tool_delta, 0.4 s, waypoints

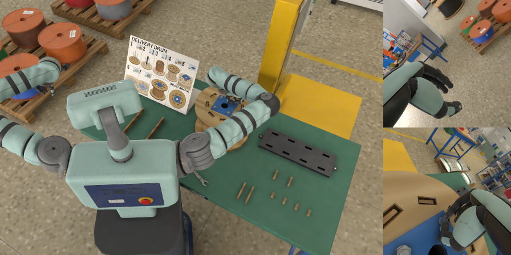R 185 1094 902, -1 100 0, 99 1 -14, 1, tips 13 29 90, 16 48 91, 5 37 56. L -612 940 845, 0 100 0, 93 0 -38, 27, tips 13 -20 104, 18 -59 105, 3 -59 105. Base. Camera 1289, -1 82 57, 100 1 0

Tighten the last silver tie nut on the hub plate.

R501498499498500607499t504507497i501494497m500500498 L500500501500500500501t500500500m500501500 B500500500
